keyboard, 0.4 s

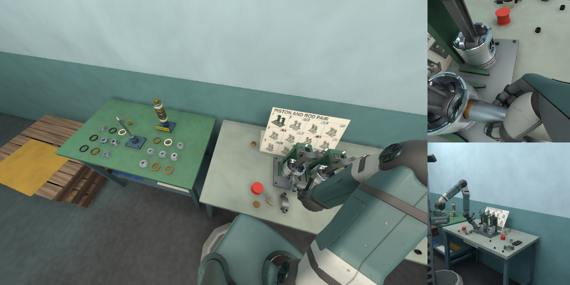R 441 773 260, -20 66 72, 81 53 -26, 28, tips 14 25 124, 21 68 125, 4 67 125. Base. Head 40 55. Camera 841, 0 82 57, 100 0 0

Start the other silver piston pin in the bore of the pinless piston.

> d5 f1 w17 e1 x15
